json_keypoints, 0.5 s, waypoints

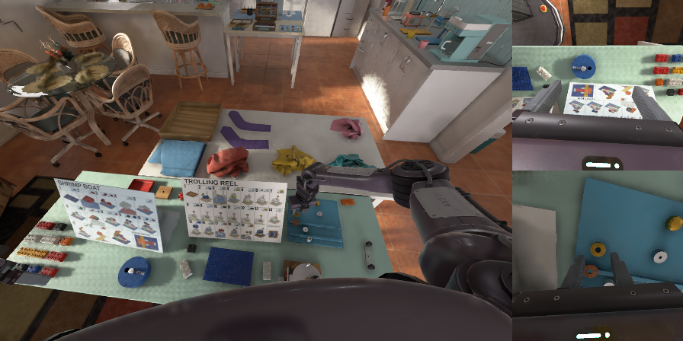R 466 -260 55, 0 0 -100, 3 -100 0, 39. L 276 533 356, 0 0 -100, 34 94 0, 110. Base. Camera 129 -9 852, 60 -9 -79, -15 -99 0
{"right": {"points": [465.8, -259.5, 174.6, 465.0, -230.3, 54.5, 466.8, -289.5, 54.7]}, "left": {"points": [276.4, 533.5, 476.3, 298.5, 594.6, 356.3, 254.4, 472.3, 356.3]}, "base": [0.0, 0.0, 0.000]}

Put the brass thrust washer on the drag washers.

{"right": {"points": [467.5, -261.0, 140.2, 468.5, -231.1, 20.3, 468.8, -290.3, 20.1]}, "left": {"points": [276.7, 533.9, 476.0, 298.7, 595.0, 356.0, 254.7, 472.7, 356.1]}, "base": [0.1, 0.0, 0.000]}
